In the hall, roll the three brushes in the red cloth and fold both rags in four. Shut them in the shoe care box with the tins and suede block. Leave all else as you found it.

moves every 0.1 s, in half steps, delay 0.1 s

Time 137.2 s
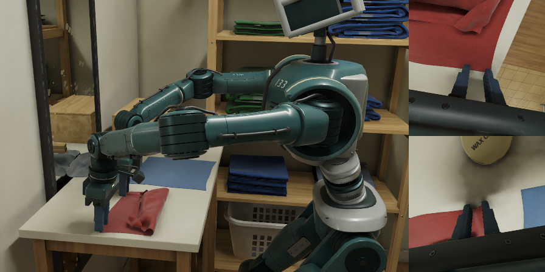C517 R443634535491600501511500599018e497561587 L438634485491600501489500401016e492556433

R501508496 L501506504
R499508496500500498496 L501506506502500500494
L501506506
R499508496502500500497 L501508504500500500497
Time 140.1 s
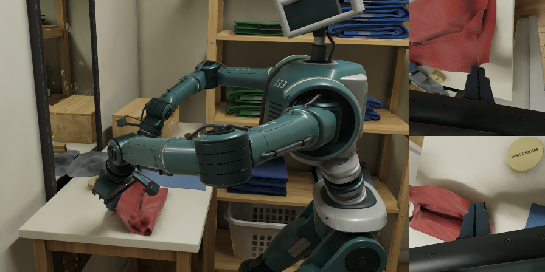C517 R448620531463584461459523588002e505557617 L445620487472584547439522424000e512559407

R516480499495478515500 L516482499509520512500
R516480497496480511500 L516480501506518511500
R514480497496484509500 L516480499506514509500
R512482499498488509500 L514480497504512507500
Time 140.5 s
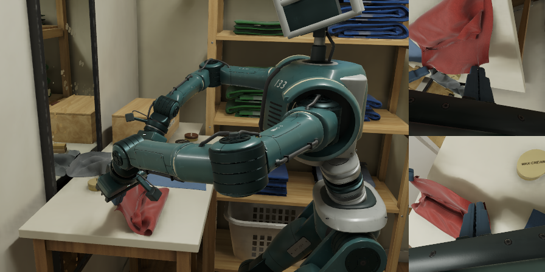C517 R452616531461578452443521580002e508557621 L449616487472578556427520435000e516559404

R510486500499492506500 L510484498503508505500
R506488499 L508490500503506503500
R504494499500498500500 L504496499
hold
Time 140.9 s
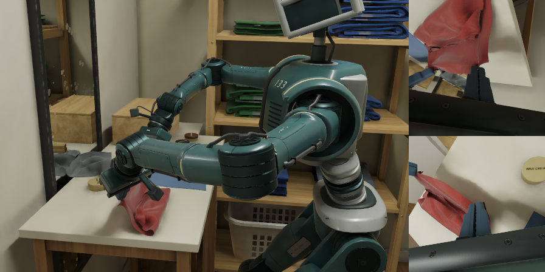C517 R454613530460577450439519577002e509556623 L451613487472576559423519439000e519559402

L500500500
hold
hold
hold
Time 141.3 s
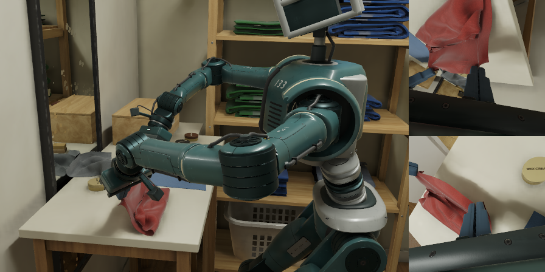C517 R454613531461577449439519577002e509556623 L451613486472576559423519439000e519559402

hold
R502500500501494504500 L502500500499504504500
R504500499502490510500 L504498499498510509500
R508498500505482515500 L510498498497518515500
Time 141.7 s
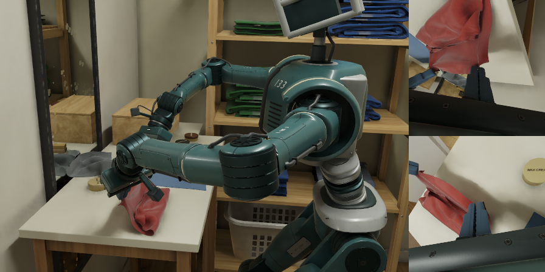C517 R454613530460576448435516574002e509557624 L451613486472575559420516442000e519560402

R512498499506476517500 L512496498498522519500
R512496499506474519500 L514496497498526521500
R513498501507474521500e509490512 L514496499496526521500
R514496499509472523500 L514496497496526521500
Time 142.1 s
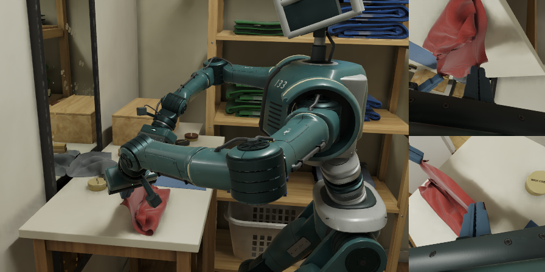C517 R457612530459572444422503562002e511556626 L454612486472573563410503457000e522560400

R514496499509472523500 L514496497497526523500
R515498501508474521500 L514498497497528523500
R513500501508474521500 L516500497497526523500
R514502499511474522500 L516502497495526524500
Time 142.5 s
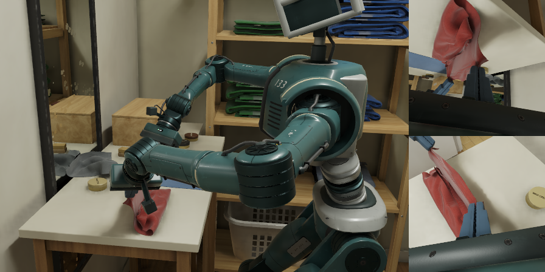C517 R459612530459569441412486545002e512555628 L457612486473570567404486475000e525561398

R514504499511474522500 L516502497493524524500
R515504501511476522500 L516504497495524524500
R515504501511476522500 L516504497495524526500
R515504501513476524500 L515504495493526526500
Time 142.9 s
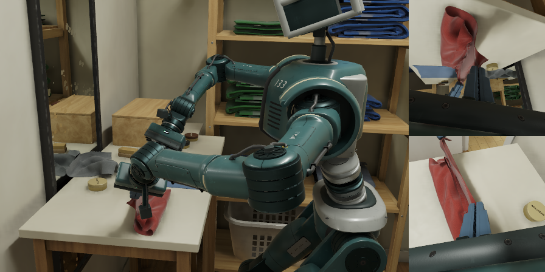C517 R463613530458567438409468527002e513554629 L461613486473567569405469494000e528562397

R515504501513476524500 L513504495493526526500
R515504501511476522500 L514504497495524524500
R515506501511476522500 L516504497493524524500
R514506499513476524500 L515506495493524526500
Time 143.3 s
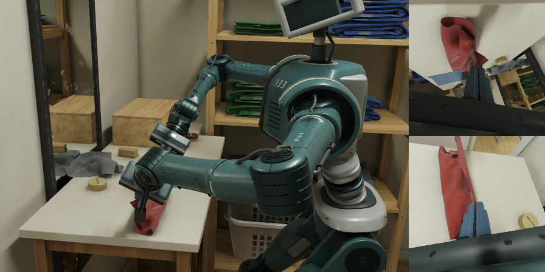C517 R466614529458565436413452508002e514554630 L464613485474566571413452512000e531563396

R514508499513476524500 L515508495493522526500
R515510501513478524500 L516510497493522526500
R516510501513478524500 L516510497491522526500
R516510501515478523500 L516510497491524526500
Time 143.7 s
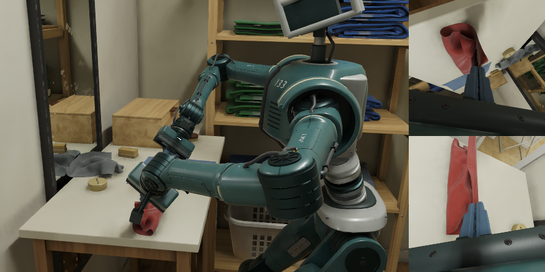C517 R469615529458563435423437488002e515554631 L467615485473564572427438529000e534563394

R514508499515478523500 L516508497491524526500
R514508499513478522500 L516510497493522524500
R514508499512478520500 L514510497493520524500
R512508499510482516500 L512508498494516518500
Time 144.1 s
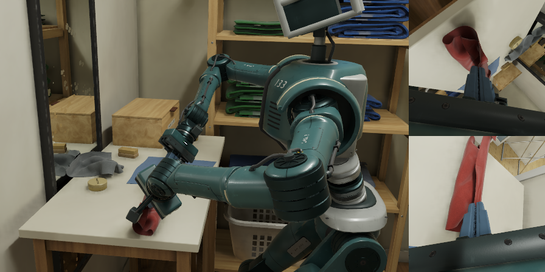C517 R472617529458563435438428470002e515554630 L470617484474563573446428543000e536563394

R508504500507488513500 L508504498497512513500
R504504501 L504502499497506507500
hold
R500500500500500500500
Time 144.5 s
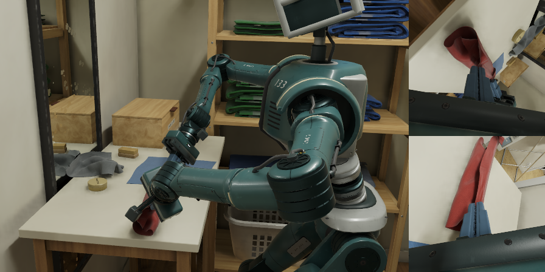C517 R473618529458562434444425465002e515554631 L471618484474563573453426547000e537563393

hold
L500500500500500500500
R504502499503498503500 L502502500498502502500
R506504501506494507500 L506504499497506507500
R510506500508488510500 L512506498495512513500
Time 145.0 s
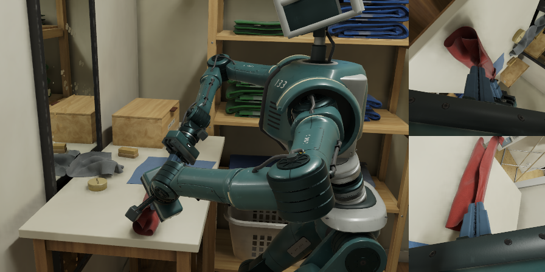C517 R474618528458563434445425463002e515554631 L472618484474563573454426548000e537563393

R512508499511484514500 L514508497494514518500
R516508499514484517500 L514510497492516520500
R516510499514484517500 L514512499492516520500
R516512499514484516500 L514512499492516518500
